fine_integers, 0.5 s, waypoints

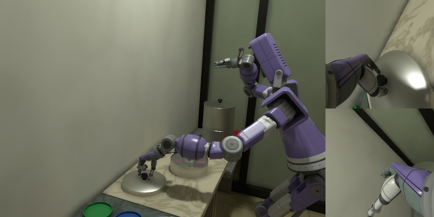R 500 -290 548, 95 25 -17, 23 -97 -12, 96, tips 15 -12 123, 21 106 124, 4 106 125, -13 107 122. L 653 469 50, 10 37 -93, -96 28 0, 30, tips 15 -16 125, 15 -78 125, 7 -43 74, -10 -40 66. Base. Camera 98 1574 744, 37 -89 -27, -92 -39 3
50046,-29013,54838,-22303,-1444,-18499,9600,1496,-1204,12306,2111,10565,12424,395,10633,12532,-1254,10669,12163,65262,46896,4974,-16848,22517,3358,3017,1526,-1564,12462,1504,-7830,12529,658,-4332,7439,-982,-4015,6609,0,0,0

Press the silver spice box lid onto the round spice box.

50041,-29011,54842,-22300,-1444,-18502,9600,1492,-1200,12307,2113,10562,12425,393,10631,12533,-1256,10665,12164,65216,46937,4477,-16851,22507,3359,2226,1525,-2259,12461,1503,-7332,12529,657,-4334,7450,-983,-4005,6563,4,0,0
